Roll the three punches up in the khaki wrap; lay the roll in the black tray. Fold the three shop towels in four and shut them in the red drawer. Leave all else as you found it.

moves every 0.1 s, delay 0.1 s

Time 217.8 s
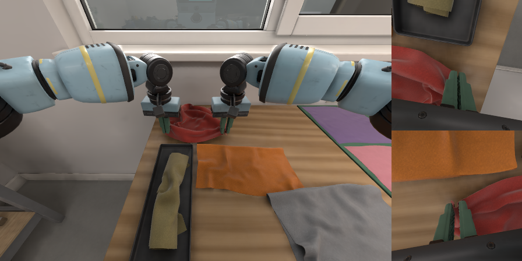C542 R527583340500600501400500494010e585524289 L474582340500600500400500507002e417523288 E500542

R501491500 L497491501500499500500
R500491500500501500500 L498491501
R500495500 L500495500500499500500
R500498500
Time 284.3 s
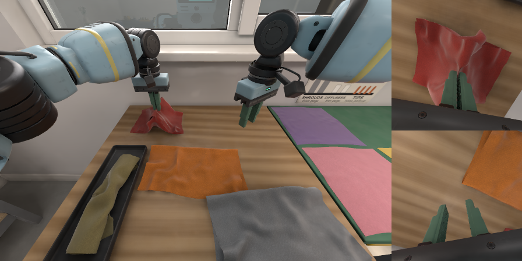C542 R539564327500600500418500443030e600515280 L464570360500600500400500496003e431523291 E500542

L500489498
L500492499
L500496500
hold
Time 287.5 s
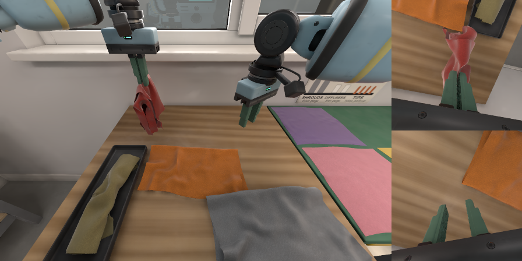C542 R539564327500600500418500443030e600515280 L464541343500600500400500500003e420506283 E500542

hold
B498500500
B491500500
B479499500
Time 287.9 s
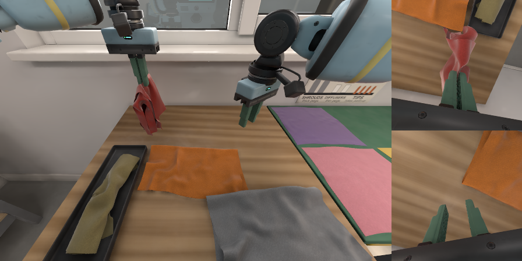C542 R539564327500600500418500443030e600515279 L464541343500600500400500500003e420506282 E500542

B466498500
B454497500
B446497501
B440497501
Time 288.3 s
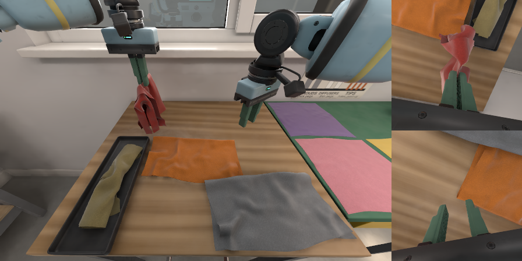C542 R539564327500600500418500443030e600515277 L464541343500600500400500500003e420506279 E500542

B438497500
B439496500
B444496500
B450497501
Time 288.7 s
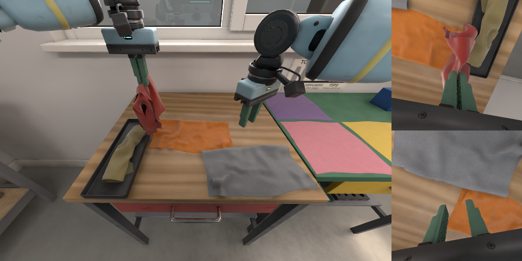C542 R539564327500600500418500443030e600515281 L464540343500600500400500500003e420506283 E500542

B460498500
B471499500
B484499500
hold
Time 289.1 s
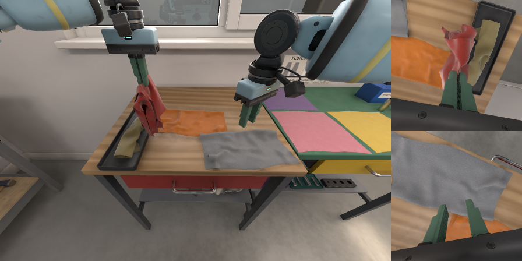C542 R539564327500600500418500443030e600515280 L464540343500600500400500500003e420506283 E500542

L500501503
hold
hold
hold
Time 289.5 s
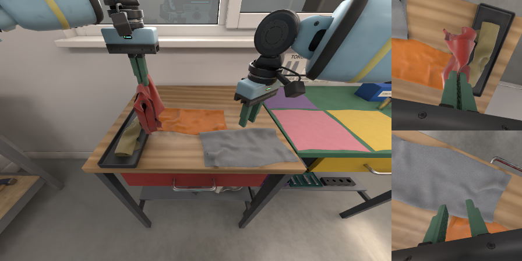C542 R539564327500600500418500443030e600515280 L464541343500600500400500500003e420506283 E500542

hold
hold
hold
E500512
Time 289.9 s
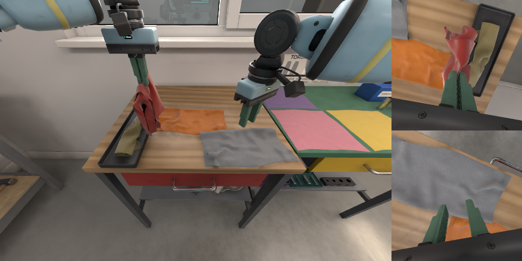C542 R539564327500600500418500443030e600515280 L464540343500600500400500500003e420506283 E500542

E500535
E500560
E500569
E500556
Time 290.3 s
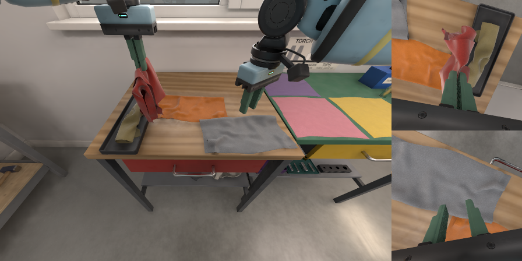C553 R539560330500600500418500443030e600511283 L464536345500600500400500500003e420502285 E500553

hold
hold
hold
hold
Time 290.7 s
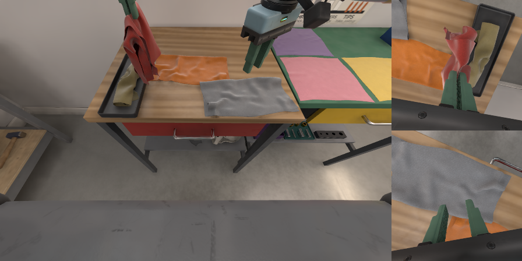C560 R538558332500600500418500443030e600509285 L464534347500600500400500500003e420500287 E500560

hold
hold
hold
hold
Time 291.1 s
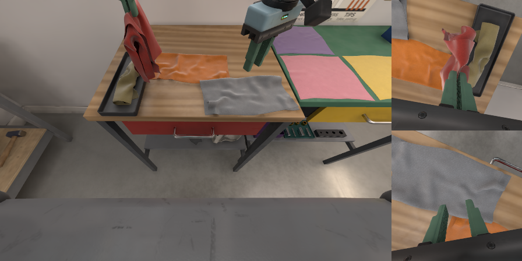C560 R538558332500600500418500443030e600509285 L464534347500600500400500500003e420500287 E500560

hold
hold
hold
hold
hold
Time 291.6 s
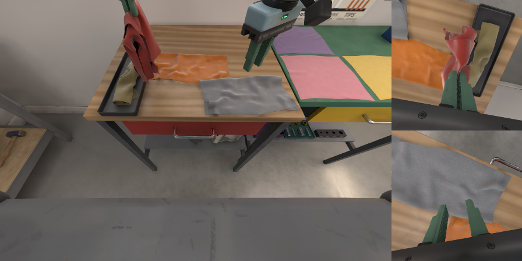C560 R538558332500600500418500443030e600509285 L464534347500600500400500500003e420500287 E500560

hold
hold
hold
hold
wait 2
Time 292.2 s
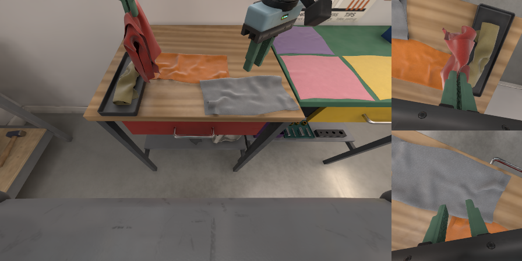C560 R538558332500600500418500443030e600509285 L464534347500600500400500500003e420500287 E500560

hold
hold
hold
hold
R492501493501496500500
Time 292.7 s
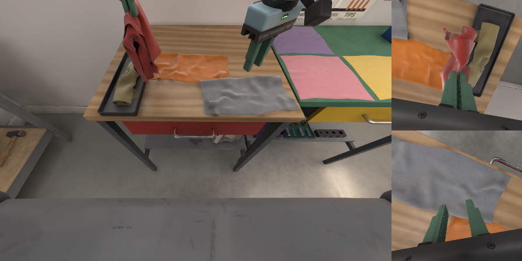C560 R538558332500600500418500443030e600509285 L464534347500600500400500500003e420500287 E500560

R484503485502491500500
R478504479503488499500
R475504476503486499500
R473505474503484499500
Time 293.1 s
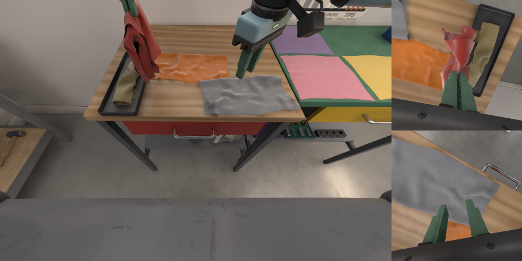C560 R530559323500600504429503430030e598508286 L464534347500600500400500500003e420500287 E500560

R473506474503484499500e490496503
R474507475504484499500e489495503
R476508477504484499500e488497504
R477511478504484499500e487499505
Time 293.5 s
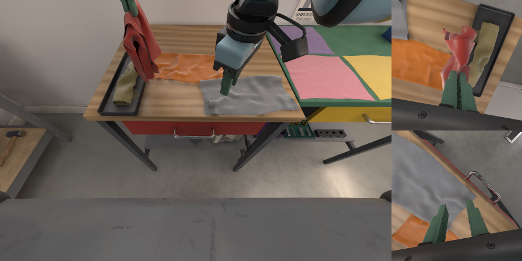C560 R519562312500599510448509415030e593507287 L464534347500600500400500500003e420500287 E500560

R479514479505484498500
R480518480506484497500
R481522480506484497500
R482525482506484497500
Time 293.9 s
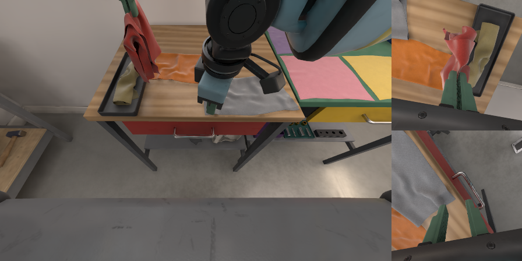C560 R509571302500598520474519405030e586508290 L464534347500600500400500500003e420500287 E500560

R484526484506485497500
R487525488506488497500
R490524492507491498500e483505505
R494524497507493498500e485505504
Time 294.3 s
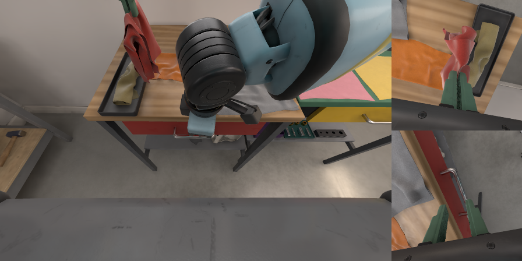C560 R504581298500596528490528405030e578510293 L464534347500600500400500500003e420500287 E500560

R496524501507495498500e487506504
R497524502507496499500
R498524503507497499500
R498523504507498499500
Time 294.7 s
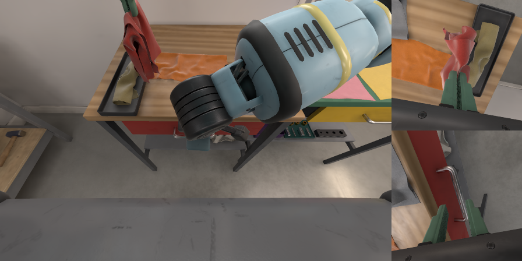C560 R502591299500592538497538408030e573514295 L464534347500600500400500500003e420500287 E500560

R498522504507498499500
R499518504506498499500
R500513503504499499500
R500507501502499500500
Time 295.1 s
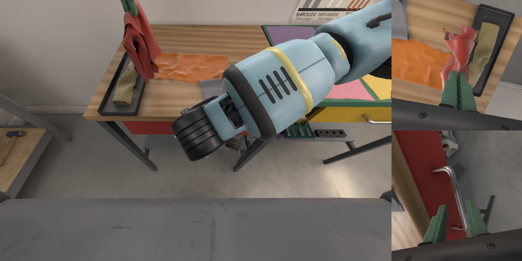C560 R501599300500589547500547411030e568518296 L464534347500600500400500500003e420500287 E500560

hold
hold
hold
R500504502501500500500
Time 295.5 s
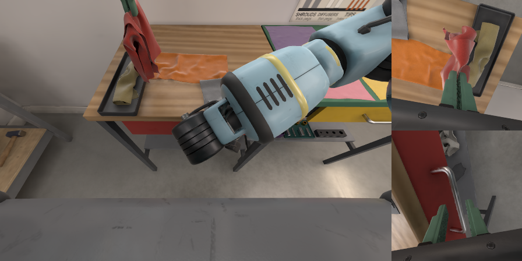C560 R501600300500588547500547412030e569519296 L464534347500600500400500500003e420500287 E500560

R500509505
R500512506501500499500
R500513507
R500514507502500500500e496506501
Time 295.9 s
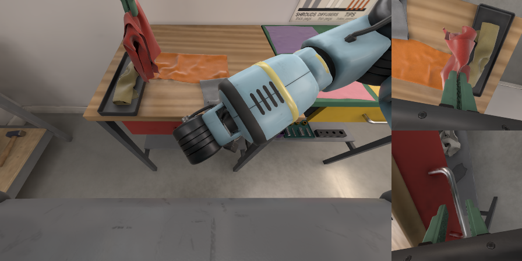C560 R501605303500588548500548412030e568522297 L464534347500600500400500500003e420500287 E500560

R500514507
R500511506
R500509504501500500500
R500505502
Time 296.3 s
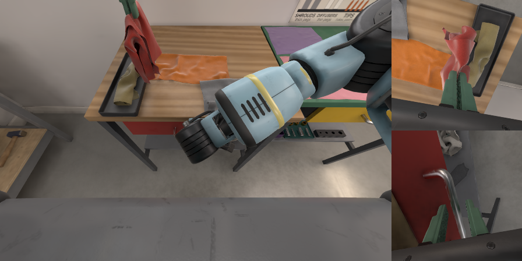C560 R501611305500587550500550413030e566526297 L464535347500600500400500500003e420500287 E500560

hold
hold
hold
R500499500500500500470
hold
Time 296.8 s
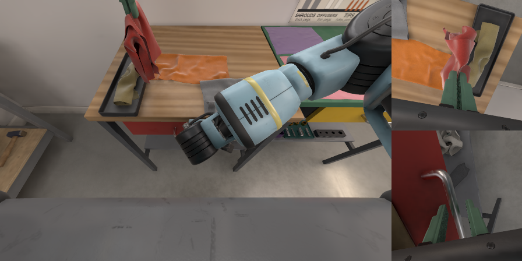C560 R501611305500587550500550413030e566526298 L464535347500600500400500500003e420500287 E500560

hold
hold
hold
hold
R500501497
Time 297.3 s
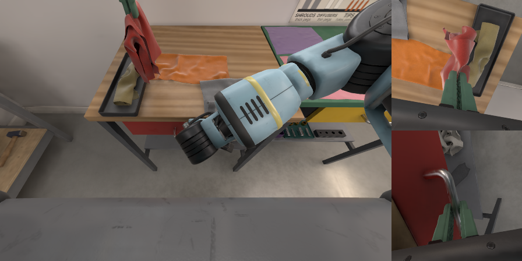C560 R501611305500586550501550414012e566526298 L464535347500600500400500500003e420500287 E500560

R500501495499501500500
R500501493498501500500
R500501494
R500501496
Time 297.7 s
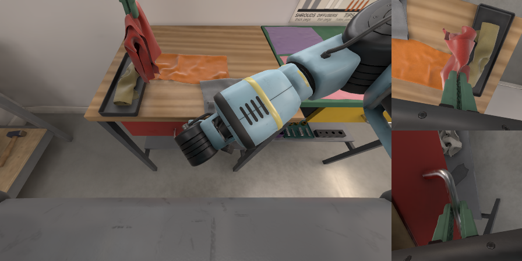C560 R501611304501587549501549413012e566526298 L464535347500600500400500500003e420500287 E500560

R500501497499500501500
hold
hold
R500501494497501501500
R500501488496501501500
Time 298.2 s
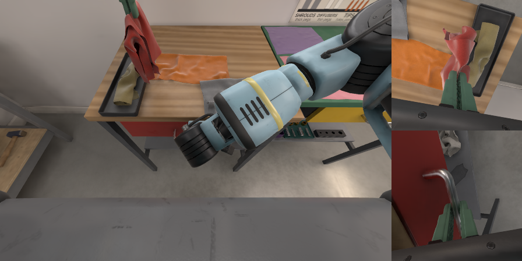C560 R501611303501587549501549413012e566526298 L464535347500600500400500500003e420500287 E500560

R500502484495500501500
R500502482494500501500
R500502481493501501500
R500502479493501501500
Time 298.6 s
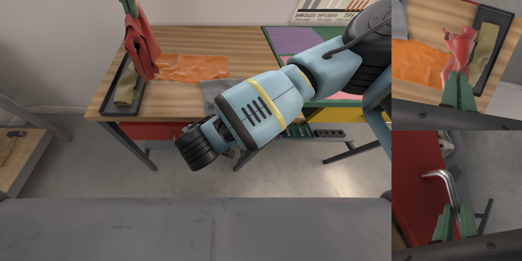C560 R501611297500590543501543410012e566527298 L464535347500600500400500500003e420500287 E500560

R500502479493501501500e498501500
R500502479493501501500
R500502479492501501500
R499502478492501501500
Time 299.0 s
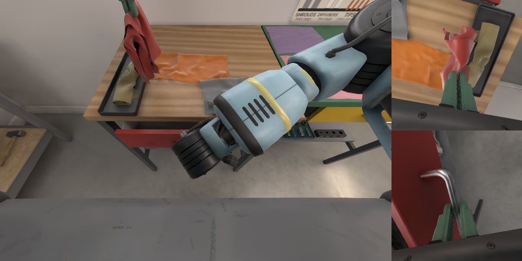C560 R501610289501594535501535406012e566526297 L464534347500600500400500500003e420500287 E500560

R499502477492501501500
R499503475491501501500
R499502476490501501500
R499502477491501502500
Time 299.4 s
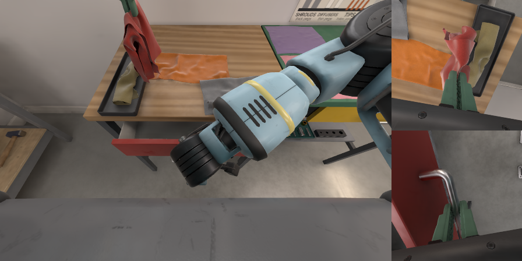C560 R501610279501597524501524403012e565528298 L464534347500600500400500500003e420500287 E500560

R499502478492501502500e500504500
R499502479492501501500
R499502484493501501500
R499502488495501501500
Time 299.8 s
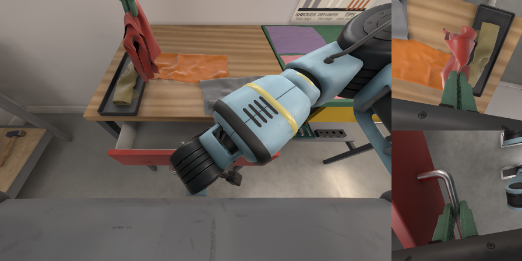C560 R501610271501599514501514401012e565530298 L464534347500600500400500500003e420500287 E500560

R499502492
hold
hold
hold
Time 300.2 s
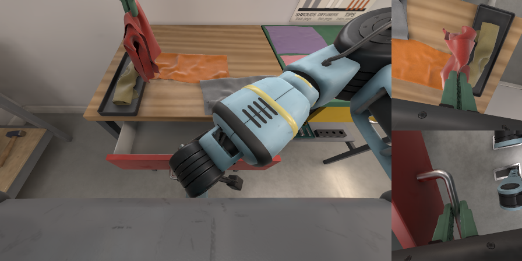C560 R501610269501599511501511401012e565530298 L464534347500600500400500500003e420500287 E500560

R499502493496501501500
R499502486494501501500
R499502483493501501500
R499501483493501501500
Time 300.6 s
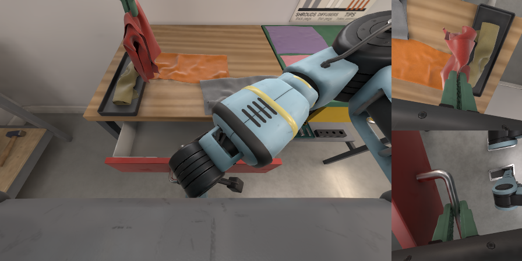C560 R501610265501600505501505400012e565532298 L464534347500600500400500500003e420500287 E500560

R499501483493501501500
R499501484494501501500
R499501490496501501500
hold
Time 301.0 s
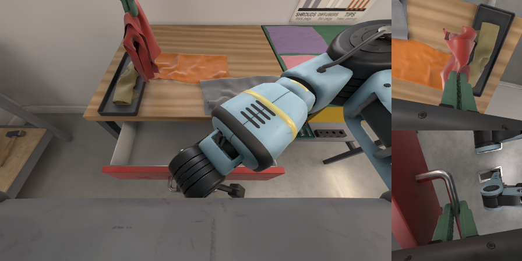C560 R501610259501600498501498400012e565534298 L464534347500600500400500500003e420500287 E500560

hold
R499501494498501501500
R499501489496501501500
R499501487495501501500
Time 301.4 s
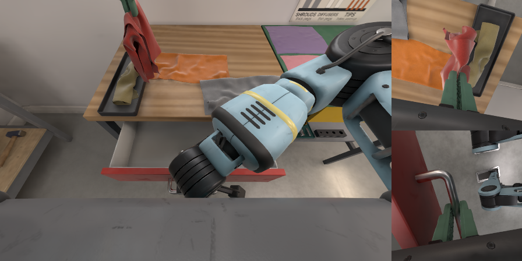C560 R501610257500600496501496400012e565535298 L464534347500600500400500500003e420500287 E500560

R499501487495502500500
R499501487495502500500
R499501487495501501500
R499501487496501501500
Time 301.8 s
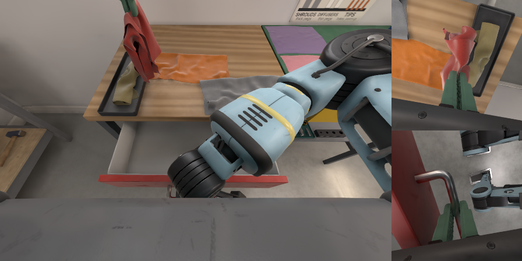C560 R501610252501599489501489401012e564537298 L464534347500600500400500500003e420500287 E500560

R499501488496502501500
R499501492
R499501496498501501500e500499500
Re500498500
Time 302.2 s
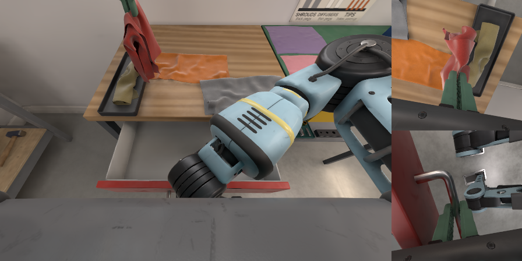C560 R501610249501599486501486401012e564537298 L464534347500600500400500500003e420500287 E500560

hold
R499501499500501500510
hold
R499501499500501501512
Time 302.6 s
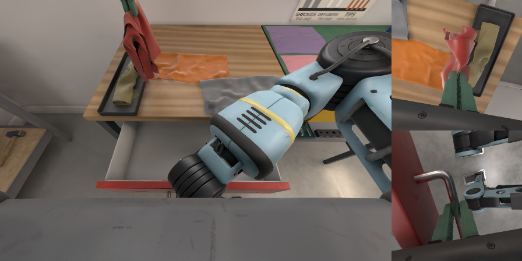C560 R501610249501599486501486401022e563537298 L464534347500600500400500500003e420500287 E500560

R499500500501501501500
R500499500
R500496499
R501491499499500500500
